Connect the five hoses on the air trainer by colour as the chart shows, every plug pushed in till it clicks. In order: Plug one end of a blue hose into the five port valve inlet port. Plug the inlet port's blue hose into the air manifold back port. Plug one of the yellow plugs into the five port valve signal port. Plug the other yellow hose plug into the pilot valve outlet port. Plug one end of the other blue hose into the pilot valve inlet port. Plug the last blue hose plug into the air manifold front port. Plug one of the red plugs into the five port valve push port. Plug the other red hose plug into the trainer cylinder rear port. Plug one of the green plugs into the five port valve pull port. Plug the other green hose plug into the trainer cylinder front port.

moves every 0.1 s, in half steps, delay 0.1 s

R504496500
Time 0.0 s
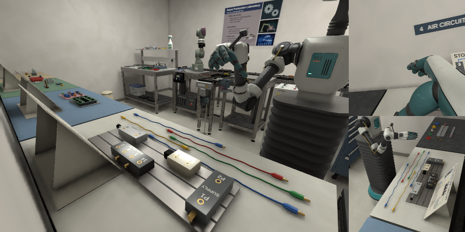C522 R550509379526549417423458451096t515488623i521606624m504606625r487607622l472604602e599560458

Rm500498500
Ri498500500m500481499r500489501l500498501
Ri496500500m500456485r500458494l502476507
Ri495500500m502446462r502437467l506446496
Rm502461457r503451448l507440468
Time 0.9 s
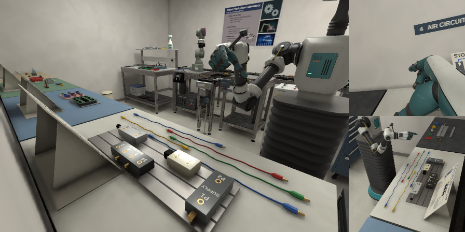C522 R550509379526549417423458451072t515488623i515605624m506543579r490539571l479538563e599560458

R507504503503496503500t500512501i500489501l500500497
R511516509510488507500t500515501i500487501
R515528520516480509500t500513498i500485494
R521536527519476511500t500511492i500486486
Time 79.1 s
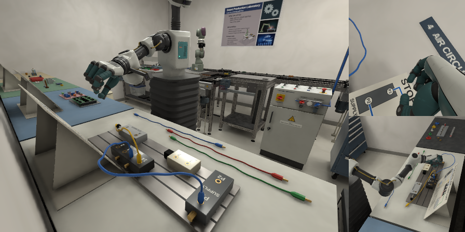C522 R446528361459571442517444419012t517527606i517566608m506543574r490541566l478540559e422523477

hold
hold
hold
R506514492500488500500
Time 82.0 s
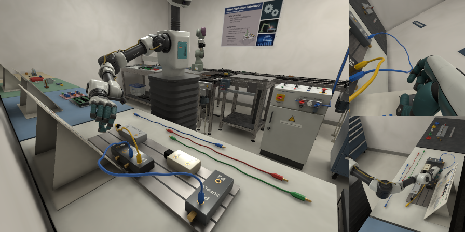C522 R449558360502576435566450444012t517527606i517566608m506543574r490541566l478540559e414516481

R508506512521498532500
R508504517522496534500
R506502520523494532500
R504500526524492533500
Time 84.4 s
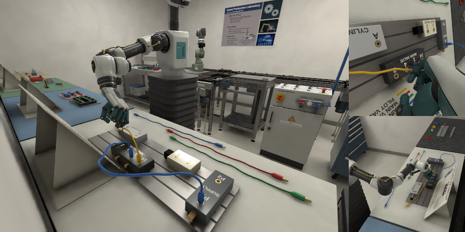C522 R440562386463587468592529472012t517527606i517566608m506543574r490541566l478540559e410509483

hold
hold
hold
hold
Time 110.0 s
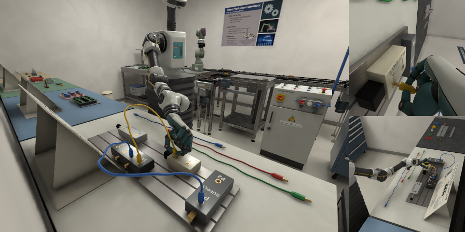C522 R503576358461560430587499450001t518535606i519556608m507545562r490543556l478542551e480541479

R504508515
R503508512
R502508510500500500500
hold
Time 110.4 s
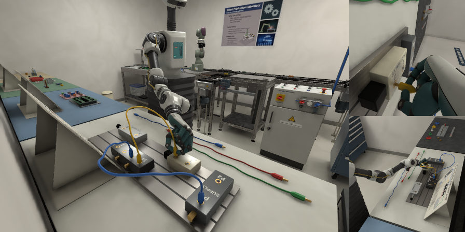C522 R503576359460557429587499450001t519535606i518556608m507545562r490543556l478542551e480543481

hold
hold
R505510509499500506500
R507512510496500509500t503523486i505478483m500500501
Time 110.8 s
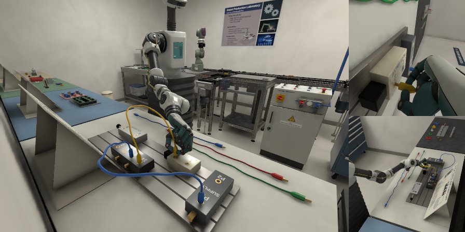C522 R503576359460557428587499451001t519535606i518556608m507545562r490543556l478542551e480543481

R507514510496500505500t504525484i506476481
R505512509t504526483i506476480
R503512508501500498500
R503510508501500498500
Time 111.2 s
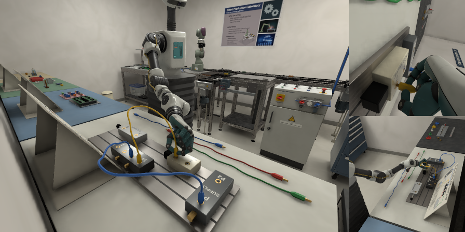C522 R503577359458553426587500451001t518535606i518556608m507545563r490543556l478542551e480543481

R503510508m500500499
hold
hold
R501514507500500496500
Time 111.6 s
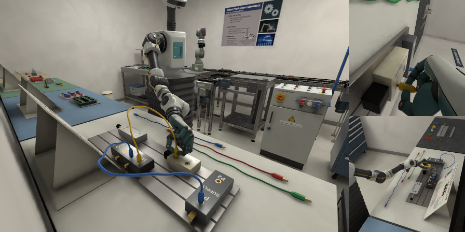C522 R503577359459553426587499451000t518535606i518556608m507545562r490543556l478542551e480543481

R499518506498500490500
R499522506496500489500
R499526506495500491500
R497532505497500492500
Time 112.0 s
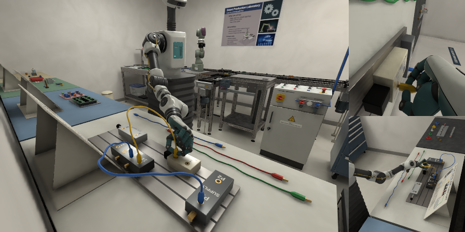C522 R503578359462553424587493451000t516535606i519556608m507545562r490543556l478542551e479544482

R498536508499500493500t505526482i506475481
R499530506500500496500
R499526506
R499524506
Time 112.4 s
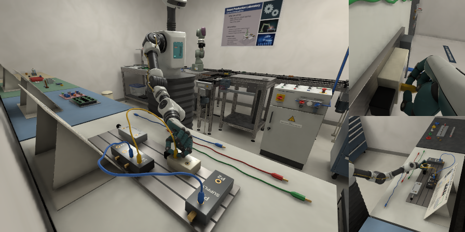C522 R503579359464552423587487452000t514536606i518557608m507545562r490543556l478542551e479544481

hold
hold
R499512506
R499504506
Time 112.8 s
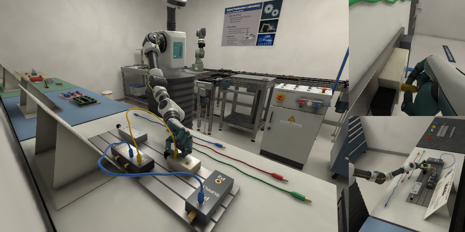C522 R503580359464552423586487451000t513536606i518557608m507545562r490543556l478542551e478544482

R499500506
R498496508
hold
hold
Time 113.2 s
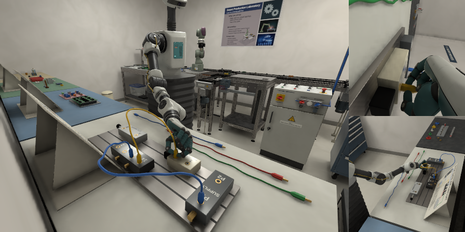C522 R503579359464553423587488451000t514536606i518557608m507545562r490543556l478542551e478545483

hold
R500494504
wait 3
Rt504517490i504483489
R499496506t501503499i501496499
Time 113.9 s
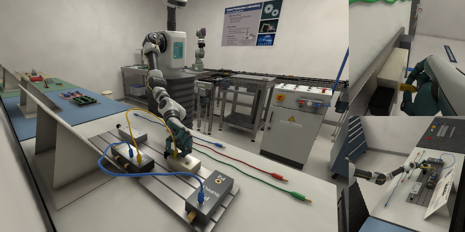C522 R503579359464553423586488451000t514536606i518556608m507545562r490543556l478542551e478545483

R498498508t500498500i500501500
Rt500496500i499503500
Rt501494500i499508499m500500502r500499501l500499501
Rt502492500i499509498m500499506r500499502l500500503
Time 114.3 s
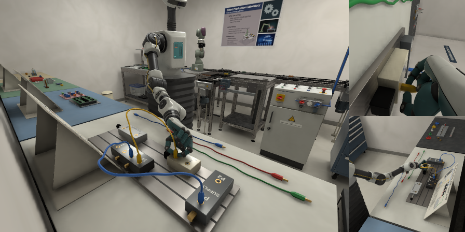C522 R503579360464553423586488451007t514531607i518562609m507545563r490543556l478541551e477546483

Rt502496500m500499508r500498506l501498505
Rt502499500i500502500m499499507r500499504l501499503
Ri500499500m499500505r501498504l501498503
Rr500498503l501499503
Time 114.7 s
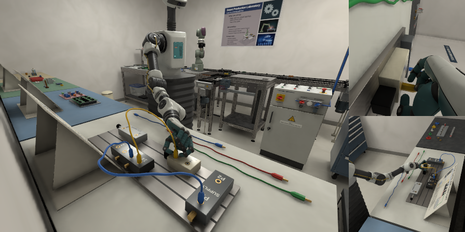C522 R503579360464553423586488451013t517527607i517567608m506543571r490540561l478540556e477546483

R503490508i500499500m500500503r500499503
R507478519m500500503r500500502l500500502
R520466538502502496500
R538458561504508491500r500501501l500500501
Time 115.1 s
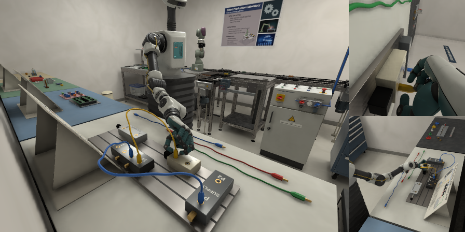C522 R505576363464554424586488451012t517528607i517567608m506543575r490539565l479539559e476548486

R551458581505514485500r500501501
R554460589506520478500r500501501
R547464590506524472500
R533466586506528472500
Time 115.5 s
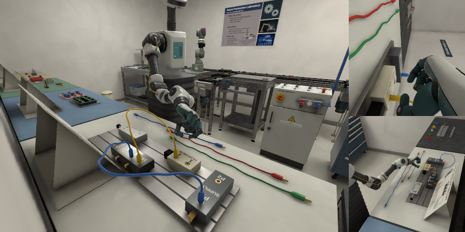C522 R515569379464562430577478440012t517528607i517567608m506543575r490540566l479539560e479556497

R519470579504530471500
R503472570502530472500
R490474564502530472500
R479478559500528471500
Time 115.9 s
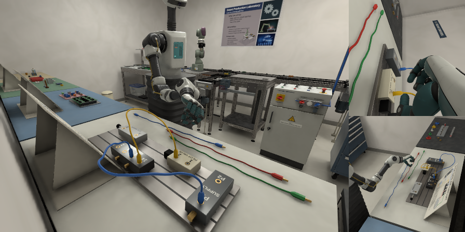C522 R516565394464571439558466426012t517528607i517567608m506543575r490540566l479539560e482561507

R470484556500528471500
R458490549497528472500
R450492541496526474500
R450498532497522477500
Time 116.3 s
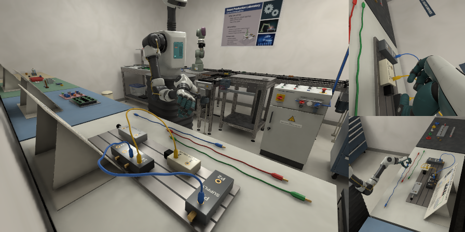C522 R509563404468577444536456418012t517528607i517567608m506543575r490540566l479539560e477564514

R459500523497514483500
R479500512
R494498504499502497500
hold
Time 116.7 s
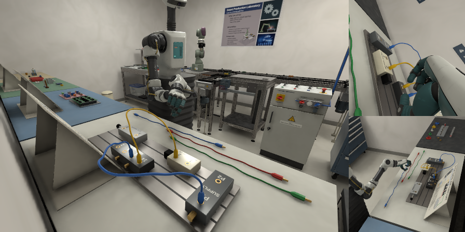C522 R503563407471578445527452417012t517528607i517567608m506543575r490540566l479539560e472566516

hold
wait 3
R502498501
hold
hold
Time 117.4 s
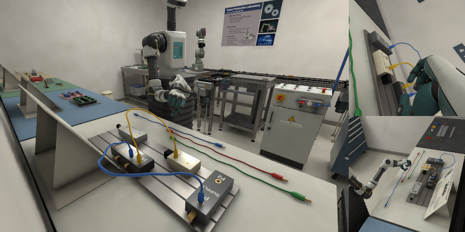C522 R503564406471579446527452416012t517528607i517567608m506543575r490540566l479539560e472565516

hold
B501500502
B503500511
B507500525
B511499539
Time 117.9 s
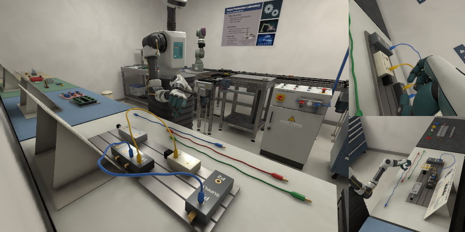C522 R507563406472578445529452417012t517528607i517567608m506543575r490540566l479539560e475565514

B514499552
B517500563
B520500570
B521500574
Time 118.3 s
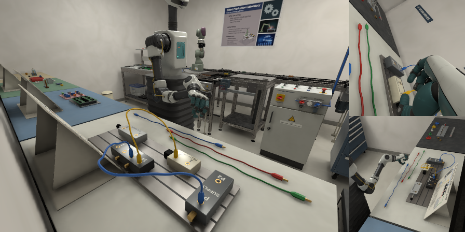C522 R538564404481579441542452423012t517528607i517567608m506543575r490540566l479539560e489565505

B520500573
B520500572
B519500566
B516500558
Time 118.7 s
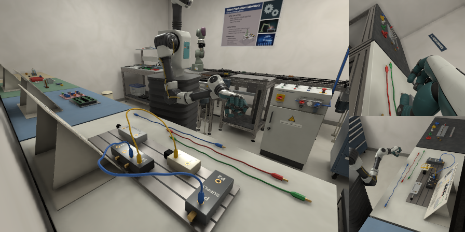C522 R578564410494579438557452433012t517528607i517567608m506543575r490540566l479539560e509565498

B513500547
B509500533
B505499518
R497496503500500500500
